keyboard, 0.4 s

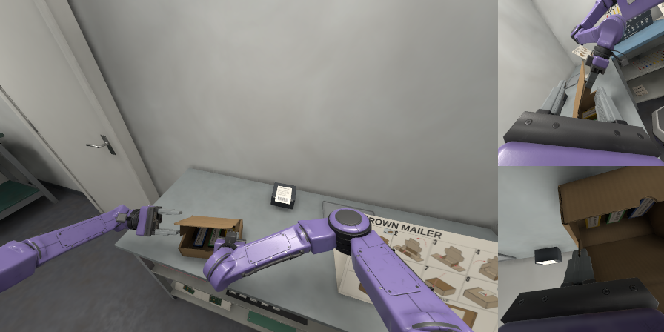R -53 590 341, 7 63 78, -99 -2 11, 2. L -253 502 343, 100 0 -9, -6 69 -72, 55. Base. Camera 714, 0 60 80, 100 0 0

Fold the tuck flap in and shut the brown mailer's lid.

R> x2 L> x20
